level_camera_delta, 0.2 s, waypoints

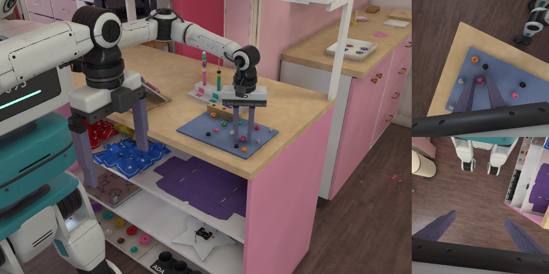R -174 430 613, 0 100 0, 55 0 84, 128. L 108 639 1039, 0 100 0, -100 0 10, 30. Base. Camera 665, -1 52 85, 100 1 0

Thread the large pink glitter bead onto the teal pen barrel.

L500501500500500500487
